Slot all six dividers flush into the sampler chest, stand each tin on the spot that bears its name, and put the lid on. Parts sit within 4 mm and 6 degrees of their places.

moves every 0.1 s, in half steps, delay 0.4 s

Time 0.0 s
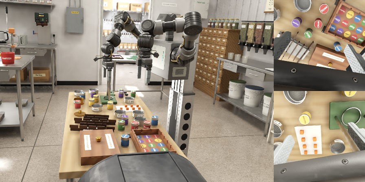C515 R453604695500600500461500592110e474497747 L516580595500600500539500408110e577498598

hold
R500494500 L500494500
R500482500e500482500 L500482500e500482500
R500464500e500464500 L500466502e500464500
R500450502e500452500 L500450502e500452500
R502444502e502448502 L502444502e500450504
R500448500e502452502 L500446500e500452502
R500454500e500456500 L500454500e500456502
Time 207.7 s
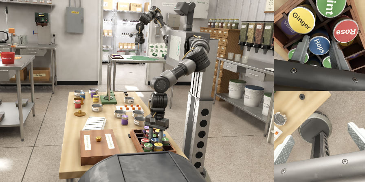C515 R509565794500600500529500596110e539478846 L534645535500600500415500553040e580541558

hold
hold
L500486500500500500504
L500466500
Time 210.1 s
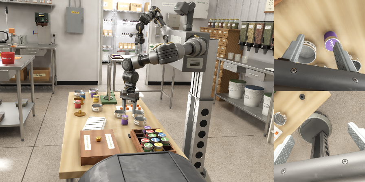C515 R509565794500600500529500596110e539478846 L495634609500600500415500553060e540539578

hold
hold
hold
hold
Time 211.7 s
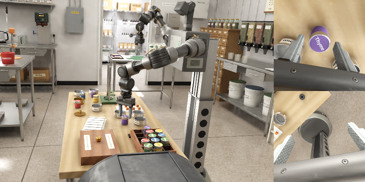C515 R509565794500600500529500596110e539478846 L492645615500600500415500553060e535546584

hold
L500498500500500500475
hold
L500500500
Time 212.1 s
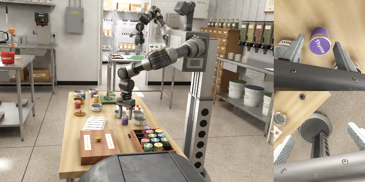C515 R509565794500600500529500596110e539478846 L492647615500600500415500553060e535547584

hold
hold
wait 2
L500500500500500500492
hold
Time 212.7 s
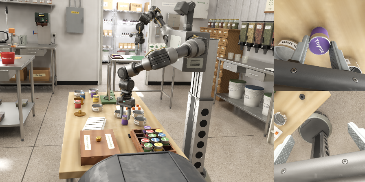C515 R509565794500600500529500596110e539478846 L492647615500600500415500553041e535547584

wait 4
L502478500
L502452500
L501422496
L506406487
L519414457
Re502500500 L531440426e552454451
L540468402
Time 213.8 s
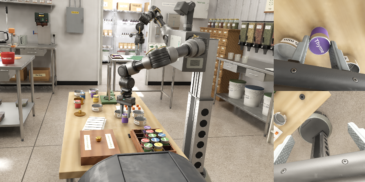C515 R509565794500600500529500596110e539478846 L492642615500600500415500553040e536544583

L543484394e568472449
L545496392e567474455
L543498394
L542500396
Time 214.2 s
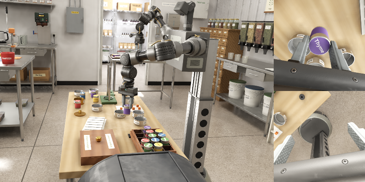C515 R509565794500600500529500596110e539478846 L497625604500600500415500553040e546533573

L542502396
L542506396
L540510402
L531518426
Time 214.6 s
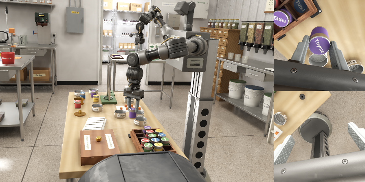C515 R509564793500600500529500596110e539477846 L505624584500600501415500553040e557529566

L520522451
L509516477
hold
hold
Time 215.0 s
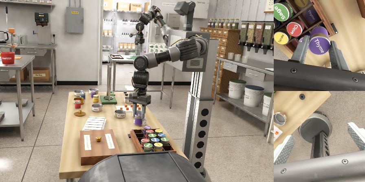C515 R509565794500600500529500596110e539478846 L513625563500600501415500553040e568530561

hold
hold
L500512500
L500526500
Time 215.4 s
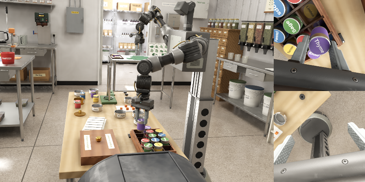C515 R509565794500600500529500596110e539477846 L516628557500600500415500553040e570532560

L500540500
L500548500
L500550500
L500548502
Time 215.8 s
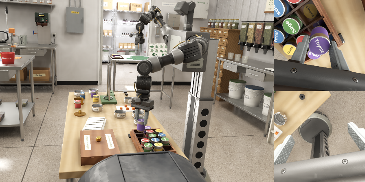C515 R509565794500600500529500596110e539477846 L516630557500600500415500553040e570532560

L500540500
L500530500
L500516500
hold
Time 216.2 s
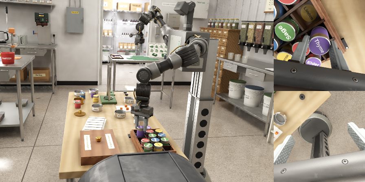C515 R509565794500600500529500596110e539477846 L516639557500600500415500553040e568537561

hold
L500502500500500500516
hold
hold
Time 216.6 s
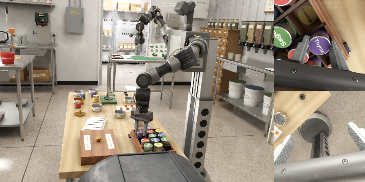C515 R509565794500600500529500596110e539477846 L516645557500600500415500553040e566541562

hold
L500486500500500502503
L500464500
L490446515500500500500
L473438542
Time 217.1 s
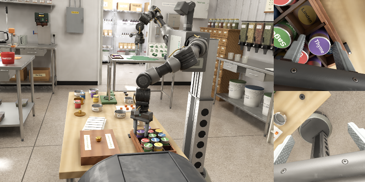C515 R509565794500600500529500596110e539478846 L516645557500600500415500553056e566541563

L454448568
L442468586e444484523
L435486595e428492533
L433494597e422496540
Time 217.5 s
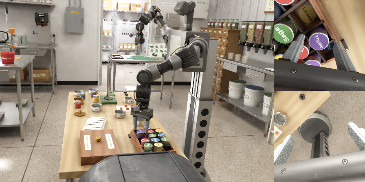C515 R509565793500600500529500596110e539477846 L514637559500600500415500553059e567536562

L433500597
L437502594
L435500597
L435500597
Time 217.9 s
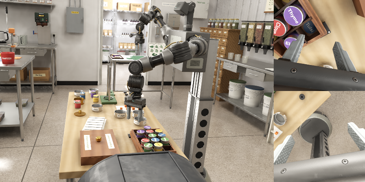C515 R509565794500600500529500596110e539478846 L504631574500600500415500553059e558534566

L433500597
L433500597
L435498595
L439500592
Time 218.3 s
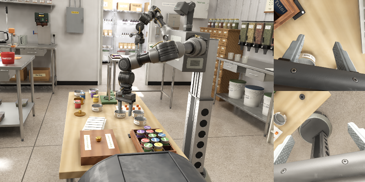C515 R509565794500600500529500596110e539478846 L491631594500600500415500553059e542535576

L446500581
L457500562
L474498537
L490498515
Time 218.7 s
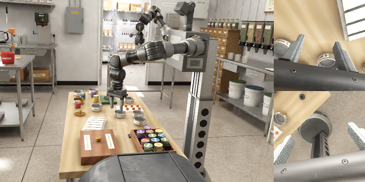C515 R509565794500600500529500596110e539478846 L475631616500600500415500553059e524538596

hold
L502500498
hold
B500500499
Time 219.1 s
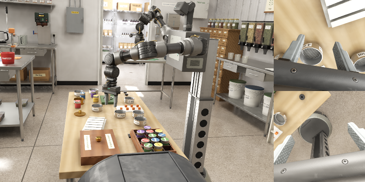C515 R509565794500600500529500596110e539478846 L468631628500600500415500553059e519539605

B504500493
L500500500 B510500480
B517499465
R496502502 L494502503 B524499452
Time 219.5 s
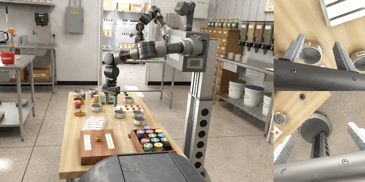C515 R509565794500600500529500596110e539478846 L468631628500600500415500553059e519539605

L495502507 B529499444
R499502504 B534498435
R500500502 L498500502 B536498428
B538497426
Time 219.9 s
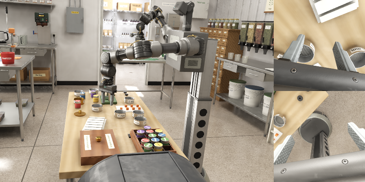C515 R510564798500600500535500594110e543478849 L459631635500600500418499558059e509539609

B537497427
B535498432
B532498439
B527498446
